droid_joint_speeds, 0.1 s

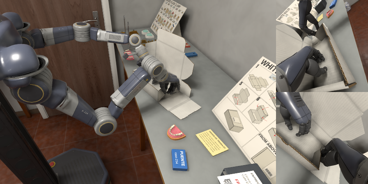R joints 13 41 -6 86 16 -89 -14, 601 -238 49, 5 1 -100, 98 19 5, 0, tips 14 39 124, 21 48 125, 4 50 125, -12 51 122, -28 90 109. L joints 1 83 -93 40 116 -52 -55, 622 -85 19, 10 -3 -99, -16 99 -4, 24, tips 15 -27 124, 21 -66 126, 4 -66 125, -12 -67 122, -28 -69 109. Torso joints 533. Base. Camera 123 -757 598, 40 67 -62, 84 -54 -3

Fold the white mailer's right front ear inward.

[-0.19, 0.14, -0.10, -0.09, -0.05, -0.34, 0.17, 1.00, 0.000, 0.000, 0.000, 0.000, 0.000, 0.000, 0.000, 0.000, 0.000, 0.000, 0.000, 0.000, 0.000, 0.000, 0.000, 0.00, 0.00, 0.00, 0.00, 0.00, 0.00, 0.00, 0.74, 0.000, 0.000, 0.000, 0.000, 0.000, 0.000, 0.000, 0.000, 0.000, 0.000, 0.000, 0.000, 0.000, 0.000, 0.000, 0.000, 0.000, 0.000, 0.00]
